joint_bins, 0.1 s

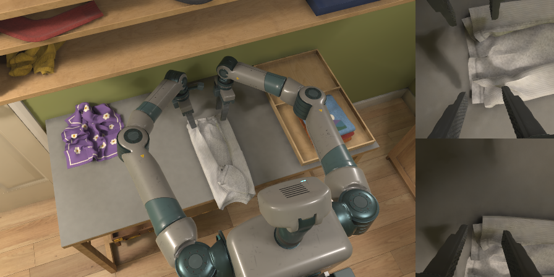R joints 81 14 -84 61 -90 89 -43, 722 -64 843, -12 12 -99, -99 2 12, 57. L joints 90 15 -102 61 107 -78 -48, 725 71 845, -12 -16 -98, -99 2 12, 57. Torso joints 655. Base. Camera -108 260 2191, 47 -15 -87, -31 -95 -1

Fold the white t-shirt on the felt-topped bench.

126 130 128 133 125 124 130 113 127 128 127 128 128 130 128 114 128 128 128 128
